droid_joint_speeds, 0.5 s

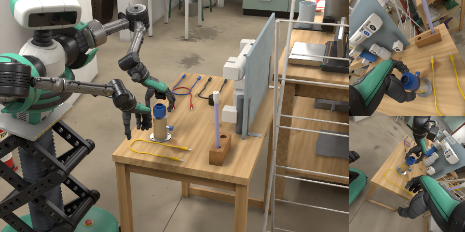R joints -39 134 47 117 135 -37 -43, 437 -70 918, 1 -1 -100, 12 99 -1, 59, tips 15 10 124, 21 84 125, 4 84 125, -12 85 122, -27 84 111. L joints 120 57 -113 138 -124 88 -71, 436 170 888, 1 -2 -100, -90 -44 0, 61, tips 15 -9 124, 24 -85 126, 6 -85 126, -10 -41 62, -21 -39 58. Torso joints 191. Base. Camera 1073 -1441 1760, -30 83 -46, 94 33 -2

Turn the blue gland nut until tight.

[0.00, 0.00, 0.00, 0.00, 0.01, 0.00, -0.01, 0.38, 0.000, 0.000, 0.000, 0.000, 0.000, 0.000, 0.000, 0.000, 0.000, 0.000, 0.000, 0.000, 0.000, 0.000, 0.000, 0.17, -0.71, -0.19, -0.69, 1.12, 0.46, 1.68, 0.37, 0.000, 0.000, 0.000, 0.000, 0.000, 0.000, 0.000, 0.000, 0.000, 0.000, 0.000, 0.005, 0.000, 0.000, 0.002, 0.001, 0.000, 0.000, 0.000]
